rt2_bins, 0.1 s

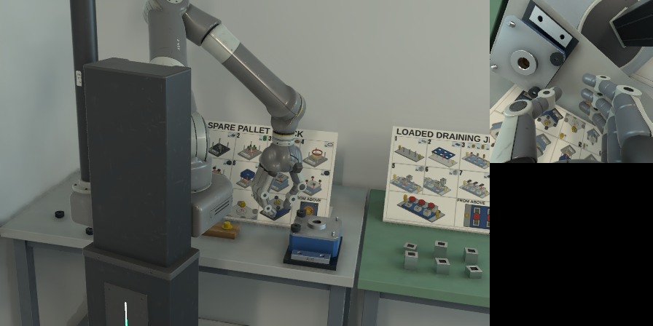R 357 -128 885, 0 3 -100, -73 68 2, 34, tips 0 -29 176, 30 27 178, 0 28 178, -30 27 178. Base. Camera -1125 -732 1575, 85 41 -34, 44 -90 3

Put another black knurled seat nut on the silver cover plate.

0 130 143 128 128 125 163 198 128 128 128 128 128 128 128 128 128 128 128 128 128 128 128
